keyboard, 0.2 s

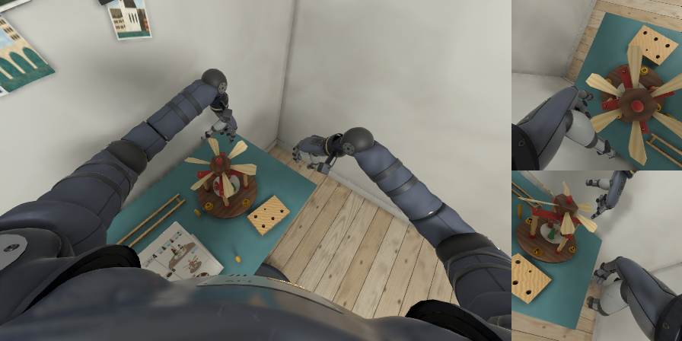R 171 556 380, 3 100 5, -71 -1 70, 30, tips 15 25 124, 24 69 125, 7 70 126, -9 40 65, -21 39 60. L -141 546 480, -54 81 -21, -73 -58 -35, 71, tips 15 12 123, 15 -105 124, 6 -43 74, -10 -40 66, -21 -39 59. Base. Camera 819, 0 85 53, 100 0 0

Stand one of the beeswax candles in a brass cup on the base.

R> x1 L> r1 x2 thumb 0 -3 1 index 0 2 1
